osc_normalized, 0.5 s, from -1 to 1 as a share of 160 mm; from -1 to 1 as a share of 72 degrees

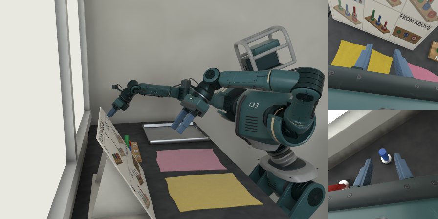R 618 -545 958, 59 -33 -74, -50 -87 -2, 46. L 513 204 1061, 64 0 -77, 0 -100 0, 46. Base. Camera 915 1256 1357, -31 -93 -20, -95 32 -1

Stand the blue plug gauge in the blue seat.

[0.169, -0.110, -0.261, -0.002, 0.005, -0.005, 0.16, 0.000, 0.000, 0.000, 0.000, 0.000, 0.000, 0.17, 0.000, 0.000, 0.000]
